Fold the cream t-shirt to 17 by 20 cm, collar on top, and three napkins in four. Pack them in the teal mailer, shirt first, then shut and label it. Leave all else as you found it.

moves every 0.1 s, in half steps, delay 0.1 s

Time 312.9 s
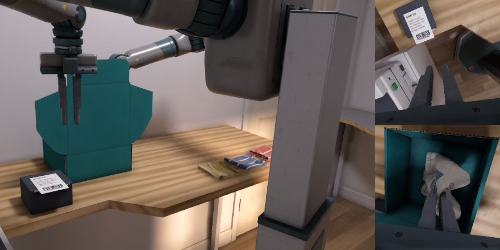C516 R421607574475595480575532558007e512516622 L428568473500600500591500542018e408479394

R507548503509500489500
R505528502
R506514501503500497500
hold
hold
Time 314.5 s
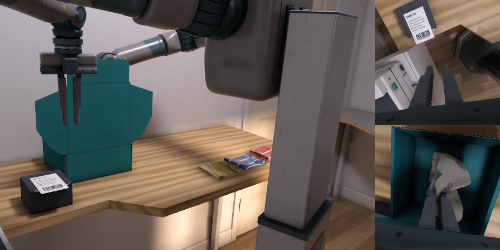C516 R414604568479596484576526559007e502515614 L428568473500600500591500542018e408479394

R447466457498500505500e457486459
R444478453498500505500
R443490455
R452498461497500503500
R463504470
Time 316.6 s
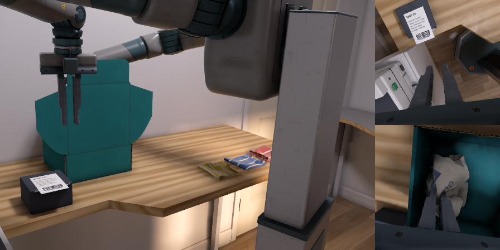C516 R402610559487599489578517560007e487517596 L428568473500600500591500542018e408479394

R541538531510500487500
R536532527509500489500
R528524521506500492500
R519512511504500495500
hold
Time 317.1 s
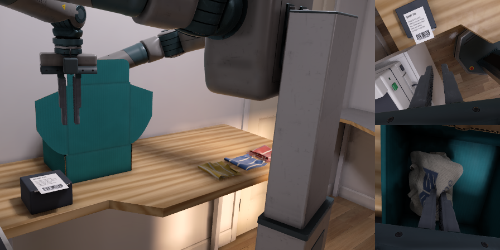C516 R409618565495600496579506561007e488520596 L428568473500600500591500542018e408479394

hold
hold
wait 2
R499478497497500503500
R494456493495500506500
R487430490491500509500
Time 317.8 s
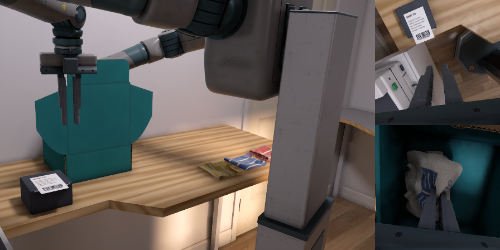C516 R410618565496600497579505561007e488520596 L428568473500600500591500542018e408479394

R482414486491500511500
R478404481490500513500
R477400479489500515500
R476400480490500513500
R476400480491500511500
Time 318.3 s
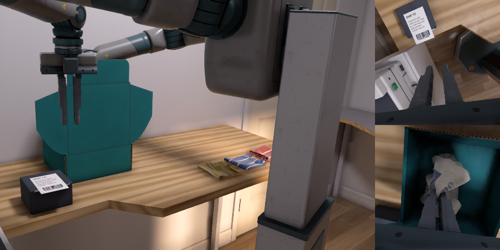C516 R406602562488599491578516560007e490512602 L428568473500600500591500542018e408479394

R477400479491500509500
R477400479491500509500
R474400480494500508500
R474400480494500508500
R471402476494500508500
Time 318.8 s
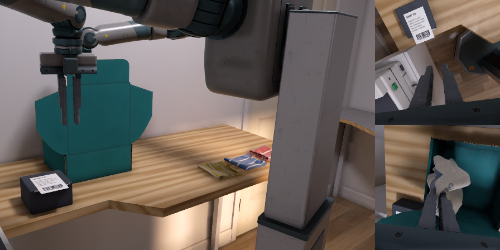C516 R401582558480597485577525559007e490503604 L428568473500600500591500542018e408479394

R468404475491500509500
R465408471491500509500
R459410469491500509500
R450418465493500510500
R444430459492500512500
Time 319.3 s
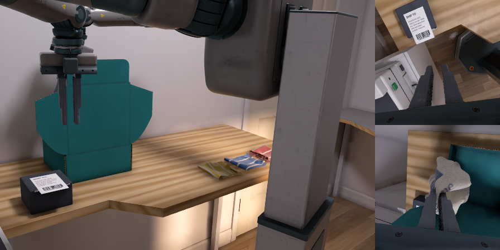C516 R393563553475595480575532558007e488494602 L428568473500600500591500542018e408479394

R433460453492500512500
R432492450491500511500
R444532458491500509500
R465562471493500510500
R486582487495500511500
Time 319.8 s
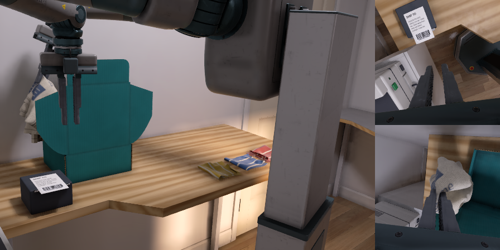C516 R380557544469592475573540556007e481494592 L428568473500600500591500542018e408479394

R503588499496500509500
R514576508
R517556510498500505500
R515532507
R509514504
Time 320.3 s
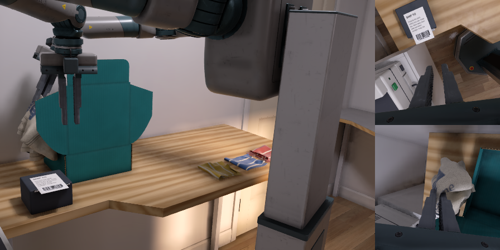C516 R379573543465590473571544555007e482505593 L428568474500600500591500542018e407479394

hold
hold
hold
hold
hold
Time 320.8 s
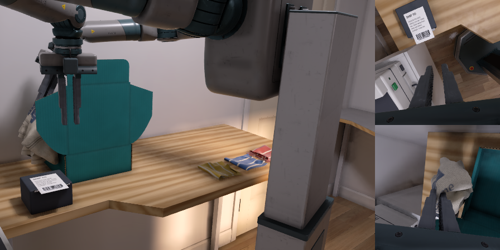C516 R380575543464589473570545555007e483506594 L428568473500600500591500542018e408479394

hold
R505496502
hold
hold
hold
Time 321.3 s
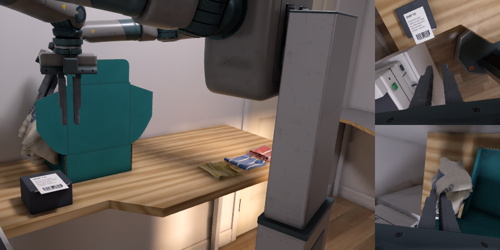C516 R380575544464589473571545555007e484506594 L428568473500600500591500542018e408479394

hold
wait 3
R500480496497500501500e492488492
R493464490
R484444486497500503500
R477436479496500505500
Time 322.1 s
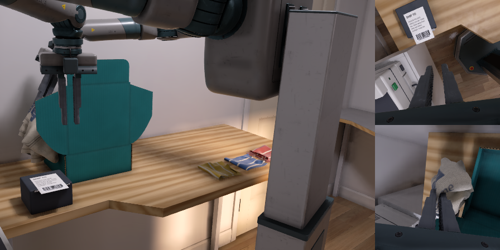C516 R379573543464589472570546554007e483504594 L428568473500600500591500542018e408479394

R463446470497500507500
R454466462495500506500
R455500463494500508500
R467528472494502508500
R484552486
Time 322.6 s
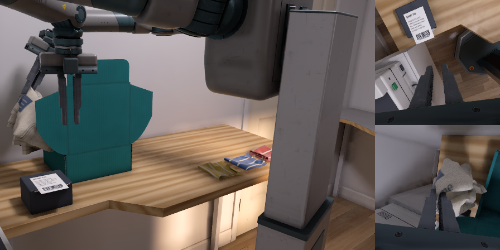C516 R372565537461587469569549553007e479501587 L428568473500600500591500542018e408479394

R502564501498500505500
R523560517498500505500
R542548530498500504500
R544528533
R542514530
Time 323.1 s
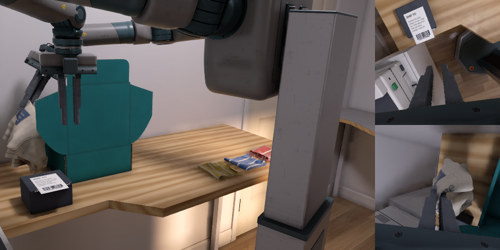C516 R372576538458585468567553552007e480509588 L428568473500600500591500542018e407478394

R529504519
hold
R508498501
hold
hold
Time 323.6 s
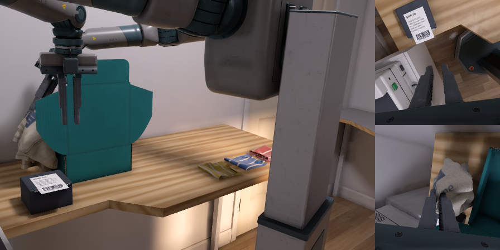C516 R377578541458585468567553552007e484510594 L428568473500600500591500542018e408479394

hold
hold
hold
hold
hold
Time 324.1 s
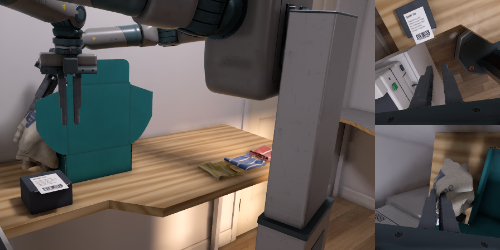C516 R377578541458585468567553552007e484510594 L428568473500600500591500542018e407479394

hold
hold
hold
hold
hold
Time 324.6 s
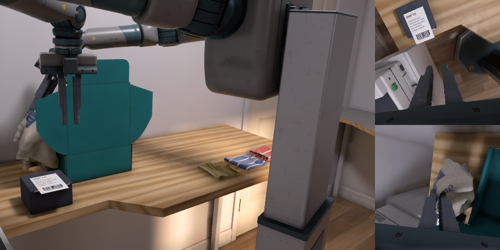C516 R377578541458585468567553552007e484510594 L428568473500600500591500542018e407479394

hold
R516498509
R529498519500500500500
R544498533
R555498540501500498500
R562500543
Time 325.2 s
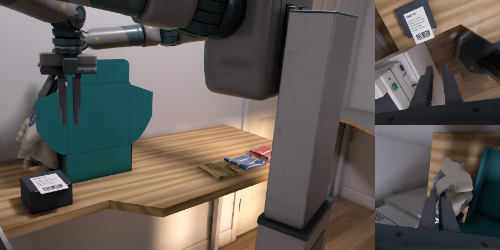C516 R380579544458585468567553552007e487510598 L428568473500600500591500542018e407479394

R564502544501500498500
R564506544501500498500
R562510543
R562514543501498498500
R560520542
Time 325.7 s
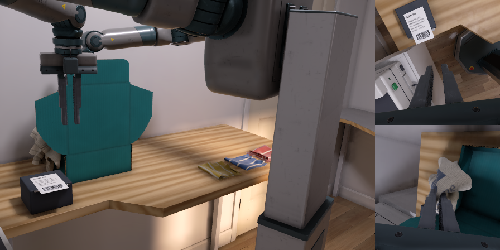C516 R391580552459586469568552552007e496510609 L428568473500600500591500542018e408479394

R560524542502500496500
R558528541
R557534539502500496500
R554540537502500496500
R551544534502500496500
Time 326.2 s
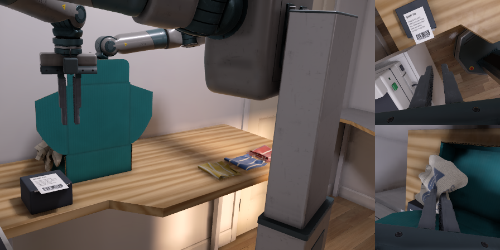C516 R403585561460587470569550553007e505512618 L428568473500600500591500542018e408479394

R545548531502500496500
R542554530503500497500e523520512
R539558526504498495500
R536562523504500495500
R532564521504500495500
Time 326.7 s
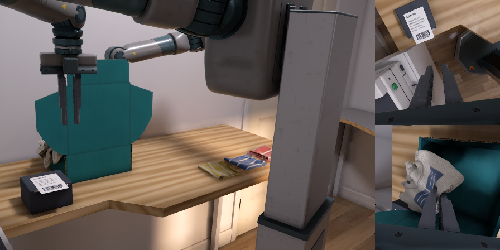C516 R411596567463588471570547554007e512516622 L428568473500600500591500542018e408479394

R529568519505500494500
R526568516505500494500
R520570513506500492500
R519568511509500491500
R516560507509500491500
